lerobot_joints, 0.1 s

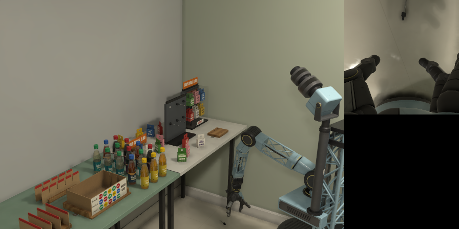R joints -14 66 -14 100 40 21 63, 694 28 183, -1 0 -100, -6 -100 0, 96, tips 0 -66 176, 30 125 157, 0 54 178, -30 124 157. Torso joints 73. Base. Camera -1148 2176 1901, 73 -60 -31, -63 -77 0
{"j1.pos": -13.6, "j2.pos": 65.6, "j3.pos": -14.2, "j4.pos": 99.6, "j5.pos": 39.8, "j6.pos": 20.6, "j7.pos": 63.3, "grip.pos": 63, "thumb_x.pos": 0.0, "thumb_y.pos": -65.7, "thumb_z.pos": 176.1, "index_x.pos": 30.3, "index_y.pos": 124.8, "index_z.pos": 156.7, "middle_x.pos": 0.0, "middle_y.pos": 53.8, "middle_z.pos": 177.9, "ring_x.pos": -30.3, "ring_y.pos": 124.4, "ring_z.pos": 157.3, "t1.pos": 72.9, "forward.pos": 0.0, "left.pos": 0.0, "turn_left.pos": 0.0}

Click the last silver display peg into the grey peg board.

{"j1.pos": -13.5, "j2.pos": 69.9, "j3.pos": -15.3, "j4.pos": 92.4, "j5.pos": 39.8, "j6.pos": 23.3, "j7.pos": 65.2, "grip.pos": 51, "thumb_x.pos": 0.0, "thumb_y.pos": -56.7, "thumb_z.pos": 175.6, "index_x.pos": 30.3, "index_y.pos": 124.8, "index_z.pos": 156.7, "middle_x.pos": 0.0, "middle_y.pos": 42.7, "middle_z.pos": 171.9, "ring_x.pos": -30.3, "ring_y.pos": 124.4, "ring_z.pos": 157.5, "t1.pos": 73.0, "forward.pos": -0.1, "left.pos": 0.0, "turn_left.pos": 0.0}
